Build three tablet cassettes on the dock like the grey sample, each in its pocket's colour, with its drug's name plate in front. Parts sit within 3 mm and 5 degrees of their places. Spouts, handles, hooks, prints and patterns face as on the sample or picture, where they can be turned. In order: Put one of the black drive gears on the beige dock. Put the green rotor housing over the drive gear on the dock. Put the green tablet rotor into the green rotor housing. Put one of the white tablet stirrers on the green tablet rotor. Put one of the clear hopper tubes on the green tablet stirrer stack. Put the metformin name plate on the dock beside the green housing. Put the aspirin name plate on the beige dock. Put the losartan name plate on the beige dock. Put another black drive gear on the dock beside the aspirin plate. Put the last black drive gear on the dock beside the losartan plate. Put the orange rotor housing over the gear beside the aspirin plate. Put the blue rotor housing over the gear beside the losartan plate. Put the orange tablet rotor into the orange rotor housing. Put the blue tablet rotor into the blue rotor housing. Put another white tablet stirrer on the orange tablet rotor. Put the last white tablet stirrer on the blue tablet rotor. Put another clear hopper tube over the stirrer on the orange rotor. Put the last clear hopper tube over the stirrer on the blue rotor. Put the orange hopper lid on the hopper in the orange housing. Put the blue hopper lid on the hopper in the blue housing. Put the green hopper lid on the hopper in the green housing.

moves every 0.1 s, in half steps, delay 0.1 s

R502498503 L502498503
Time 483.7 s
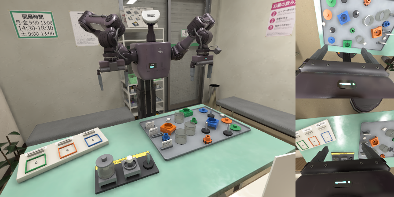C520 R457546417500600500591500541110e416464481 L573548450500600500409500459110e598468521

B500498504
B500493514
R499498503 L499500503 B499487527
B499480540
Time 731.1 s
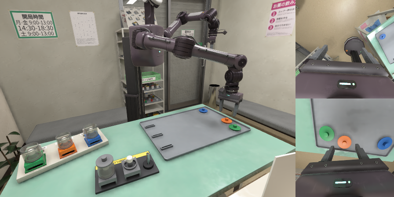C520 R611598438500600500440500580067e541504432 L629522562500600500463500407110e578445617

hold
hold
hold
hold
hold
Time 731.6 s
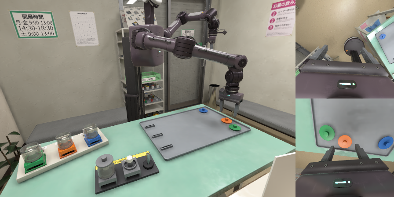C520 R611598438500600500440500580067e541504432 L629522562500600500463500407110e578445617

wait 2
R494514501500500500465
R493528499
R494538501
R496540500
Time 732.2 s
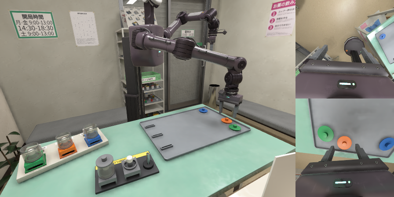C520 R611602438500600500440500580067e542507434 L629522562500600500463500407110e578445617

R496530500
R497516499
R497508499
hold
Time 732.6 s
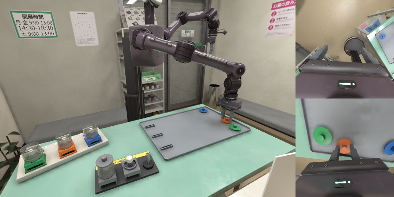C520 R611609438500600500440500580032e543510436 L629522562500600500463500407110e578445617

hold
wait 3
R496496500
hold
hold
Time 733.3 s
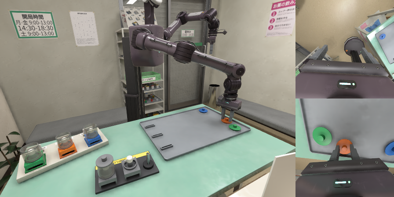C520 R611609438500600500440500580032e542510436 L629522562500600500463500407110e578445617

hold
R496498500500500500477
hold
hold
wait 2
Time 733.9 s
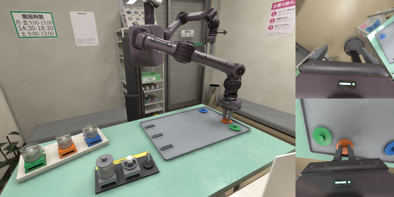C520 R611608438500600500440500580017e542509436 L629522562500600500463500407110e578445617

hold
R494490501
R490478499
R473466492
R444458486
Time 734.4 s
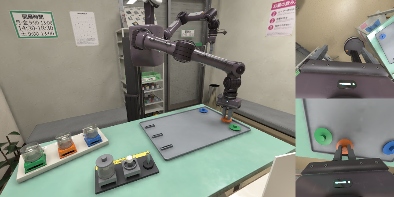C520 R609604437500600500440501580017e539507431 L629522562500600500463500407110e578445617

R416460478
R403466475
R399474472
R399482472e418480452
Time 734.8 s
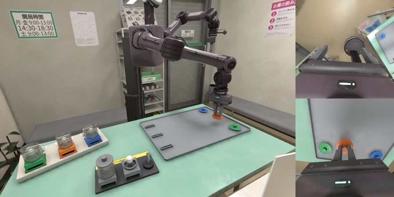C520 R592598432501600500440501580017e526504419 L629522562500600500463500407110e578445617

R397486473
R398486475
R397488473
R397488473
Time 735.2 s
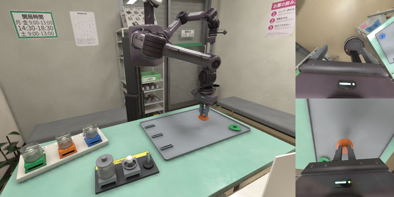C520 R567594425501600500440501580017e499500408 L629522562500600500463500407110e578444617

R397488473
R397486473
R397486473
R399488472
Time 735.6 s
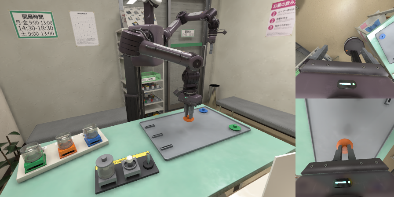C520 R544591419500600500440500580017e476495407 L629522562500600500463500407110e578444617

R400488474
R398486475
R397486473
R399486472
